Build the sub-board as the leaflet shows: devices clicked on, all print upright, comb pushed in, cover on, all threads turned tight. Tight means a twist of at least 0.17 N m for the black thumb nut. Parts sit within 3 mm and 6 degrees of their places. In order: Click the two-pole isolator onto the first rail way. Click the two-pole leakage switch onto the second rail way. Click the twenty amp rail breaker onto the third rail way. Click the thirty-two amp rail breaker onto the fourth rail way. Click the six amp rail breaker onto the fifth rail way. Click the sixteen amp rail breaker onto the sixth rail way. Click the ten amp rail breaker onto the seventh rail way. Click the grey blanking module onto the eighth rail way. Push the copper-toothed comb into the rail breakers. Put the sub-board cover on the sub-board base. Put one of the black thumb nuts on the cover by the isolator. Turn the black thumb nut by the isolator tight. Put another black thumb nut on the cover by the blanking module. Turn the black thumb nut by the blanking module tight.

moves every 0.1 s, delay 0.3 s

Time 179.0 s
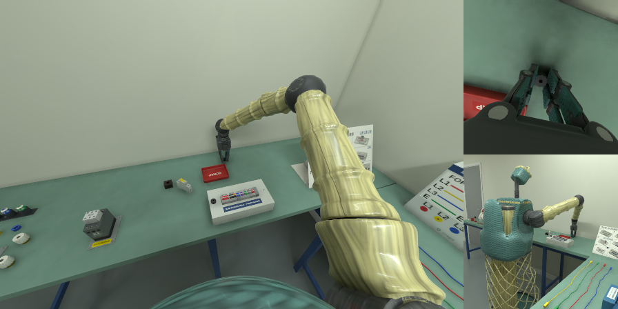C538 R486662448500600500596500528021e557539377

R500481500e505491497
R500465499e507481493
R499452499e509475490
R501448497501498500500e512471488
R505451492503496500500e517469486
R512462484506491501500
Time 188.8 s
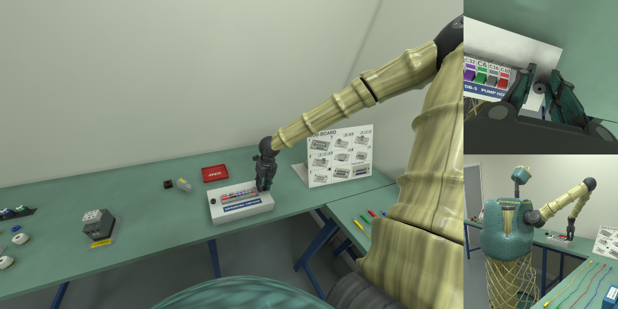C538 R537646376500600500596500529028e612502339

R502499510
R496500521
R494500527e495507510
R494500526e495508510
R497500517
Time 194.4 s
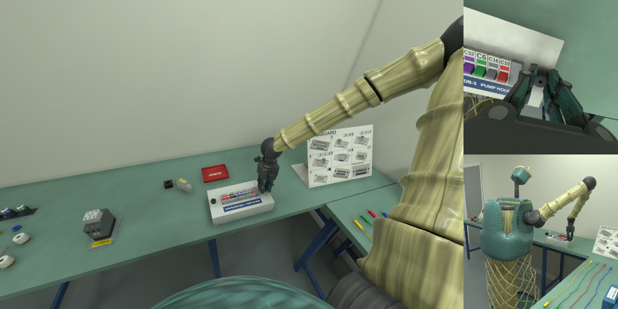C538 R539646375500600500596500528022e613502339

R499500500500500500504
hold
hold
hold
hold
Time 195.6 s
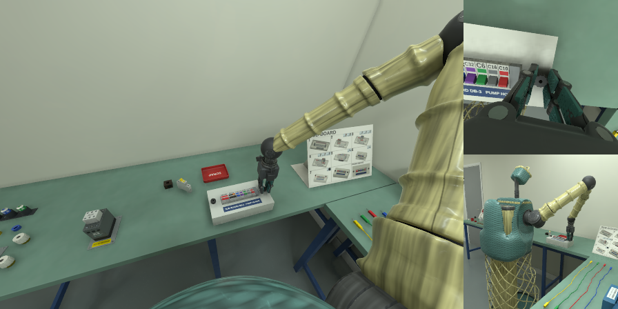C538 R538646375500600500600500507022e611500339

hold
hold
R499500501501507500500
R499500501501512500500
R499500501500514500500e493495500
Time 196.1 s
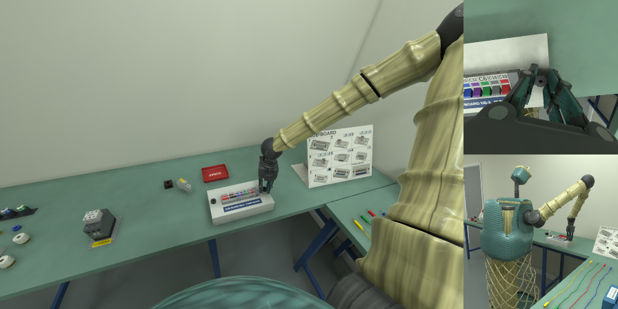C538 R539646375500600499599500488021e608498339

R499500501500513500500
R499500501501508500500
hold
R499500502500502500504
hold
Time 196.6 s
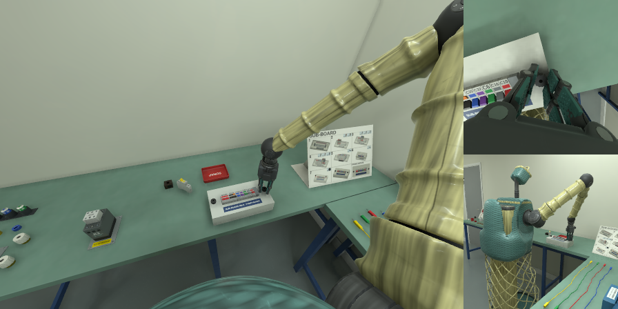C538 R539646375500600500595500470021e605496338

hold
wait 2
R499500501501501500510
hold
R499500501500500500500
hold
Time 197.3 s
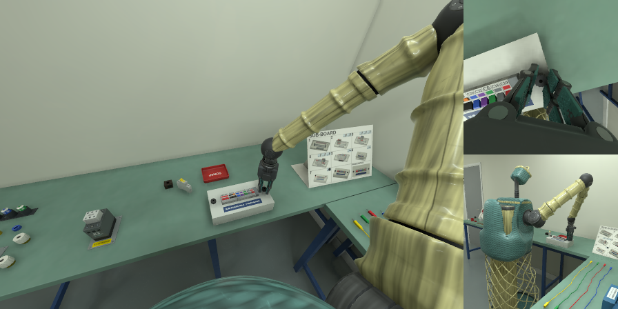C537 R539646375500600500595500468021e605495339

R499494500e505500496
R499485500e509496490
R501471498500500500540e516491480
R505456497500500500540e525486467
R513450494500500500540e533487458
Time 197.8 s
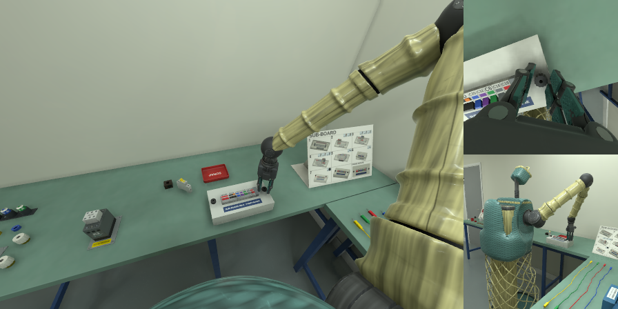C538 R539645375500600500595500468031e605495338

R524453489500500500540e540491453
R529462488499500500539e538496455
R527472489e531499462
R521480492e523500471
R514487494e525511482
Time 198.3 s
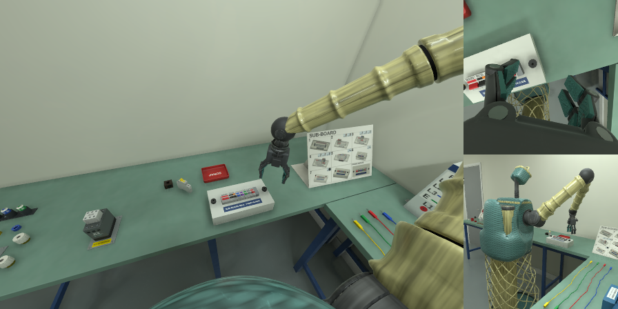C538 R546622372500600501595500468095e620489319

R509492495e538533493
R506496497e547551502
R505498500e537547505
Re518525503
hold
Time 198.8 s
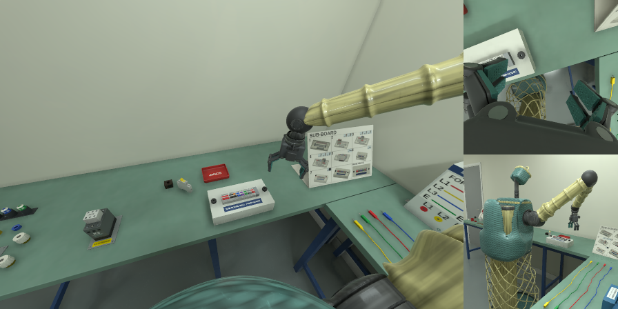C537 R556613369500600500595500468112e639496306

hold
hold
hold
hold
R503501500
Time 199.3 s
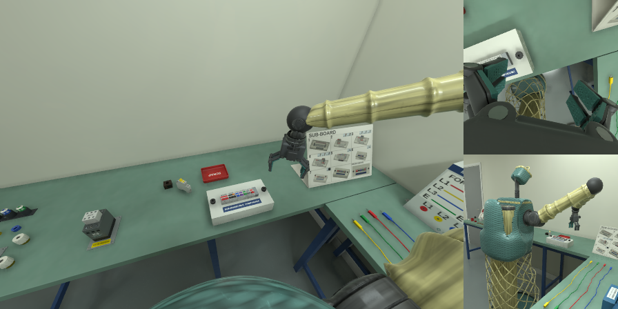C538 R555613369500600500595500468112e647508307

hold
R499499499
hold
hold
hold
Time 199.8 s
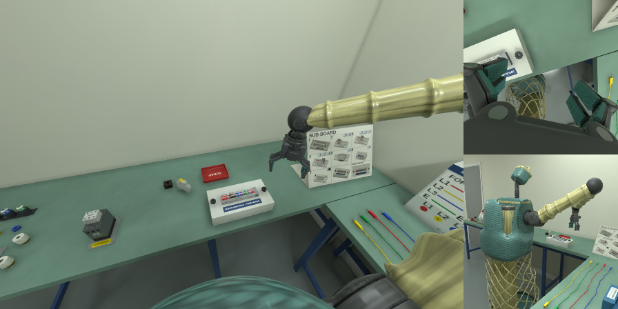C538 R556613369500600500595500468112e648509306

R499500500
hold
hold
hold
hold
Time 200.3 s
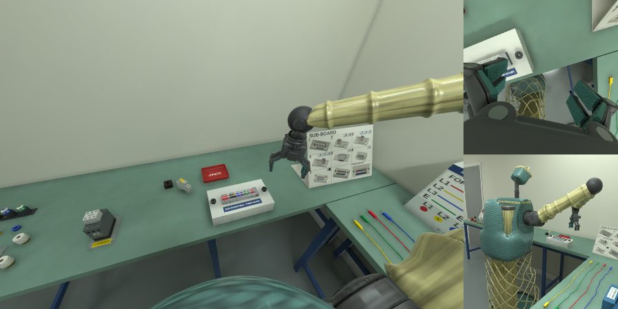C538 R556613369500600500595500468112e648509306

hold
hold
hold
hold
hold
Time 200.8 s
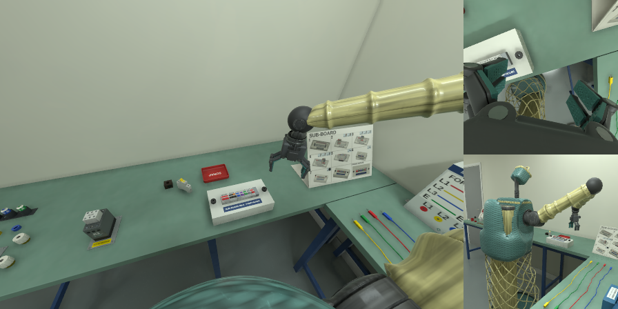C538 R556613369500600500595500468112e648509307

hold
hold
hold
hold
hold
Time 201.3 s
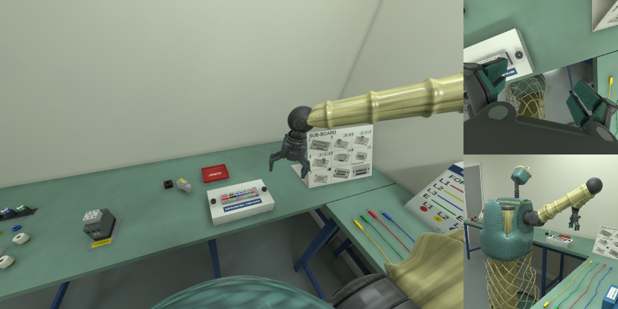C538 R556613369500600500595500468112e648509306

done
